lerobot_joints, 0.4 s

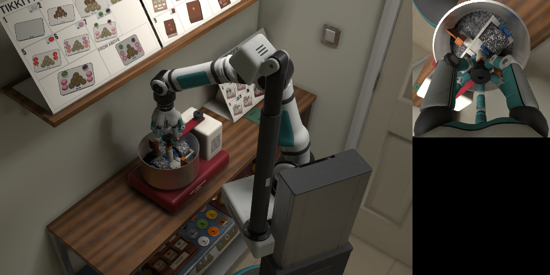R joints -42 11 107 0 63 25, 416 325 1101, -1 0 -100, 95 30 -1, 38, tips 0 -27 146, 24 -8 146, 13 21 146, -17 22 146, -26 -10 146. Torso joints 701. Base. Camera -832 675 2286, 68 -28 -68, -37 -93 0
{"j1.pos": -42.2, "j2.pos": 11.0, "j3.pos": 106.8, "j4.pos": 0.2, "j5.pos": 62.6, "j6.pos": 24.6, "grip.pos": 24, "thumb_x.pos": 0.0, "thumb_y.pos": -27.5, "thumb_z.pos": 145.6, "index_x.pos": 23.6, "index_y.pos": -8.5, "index_z.pos": 145.9, "middle_x.pos": 13.3, "middle_y.pos": 21.2, "middle_z.pos": 145.9, "ring_x.pos": -17.3, "ring_y.pos": 21.9, "ring_z.pos": 146.4, "little_x.pos": -26.3, "little_y.pos": -10.2, "little_z.pos": 146.2, "t1.pos": 701.5, "forward.pos": 0.0, "left.pos": 0.0, "turn_left.pos": 0.0}

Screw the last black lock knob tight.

{"j1.pos": -42.2, "j2.pos": 11.1, "j3.pos": 106.7, "j4.pos": 0.1, "j5.pos": 62.6, "j6.pos": 24.7, "grip.pos": 29, "thumb_x.pos": 0.0, "thumb_y.pos": -30.8, "thumb_z.pos": 145.6, "index_x.pos": 29.8, "index_y.pos": -10.0, "index_z.pos": 145.8, "middle_x.pos": 16.8, "middle_y.pos": 25.6, "middle_z.pos": 145.8, "ring_x.pos": -20.1, "ring_y.pos": 25.4, "ring_z.pos": 146.3, "little_x.pos": -29.9, "little_y.pos": -10.9, "little_z.pos": 146.2, "t1.pos": 701.5, "forward.pos": -0.1, "left.pos": 0.0, "turn_left.pos": 0.0}
